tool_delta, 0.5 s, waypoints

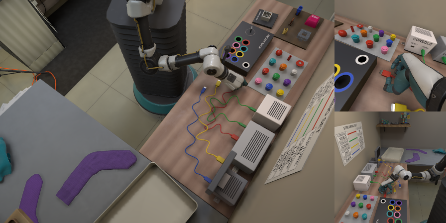R 263 996 610, 25 90 35, 81 0 -58, 17, tips 17 25 106, 17 69 108, 7 44 74, -10 40 66, -21 39 60. Base. Camera 1012, -8 91 42, 100 9 0

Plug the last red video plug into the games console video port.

R496500522500500500501t500500501i500500500m500500500l500500500
